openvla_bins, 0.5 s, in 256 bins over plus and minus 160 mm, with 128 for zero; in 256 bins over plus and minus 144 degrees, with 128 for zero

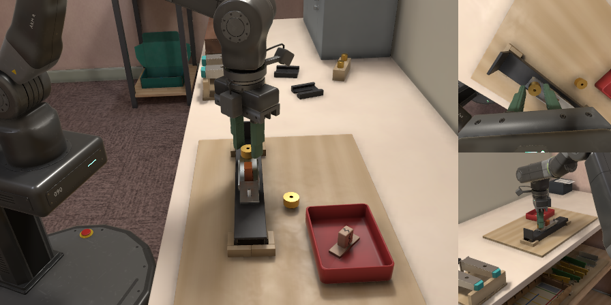R 33 -12 780, 5 84 53, 68 36 -64, 35. Camera 482, -6 -84 -53

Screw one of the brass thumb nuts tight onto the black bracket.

128 129 129 125 83 100 81
